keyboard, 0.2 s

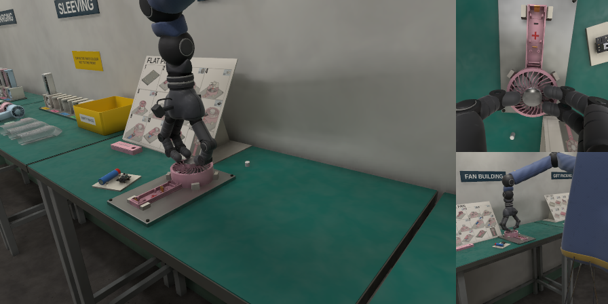R -114 319 775, 0 100 -2, -73 1 69, 36, tips 0 -30 158, 15 28 160, -15 28 160. Base. Camera 376, -3 36 93, 100 7 0

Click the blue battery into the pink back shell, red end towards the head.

> r21
